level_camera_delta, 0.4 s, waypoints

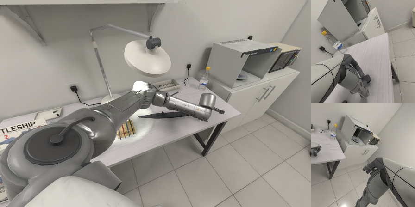R 558 271 196, 0 100 0, 57 0 82, 104, tips 9 -10 133, 25 112 135, 7 113 135, -11 113 131. L 339 600 553, 0 100 1, -51 1 -86, 4, tips 17 -37 122, 18 -66 123, 7 -48 74, -11 -45 66. Base. Head 34 41. Camera 627, 0 66 75, 100 0 0

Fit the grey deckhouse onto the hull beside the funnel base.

R500500500500500500500 L500488500500500500496t500497499i500503499m500500500r500500500 B500500500
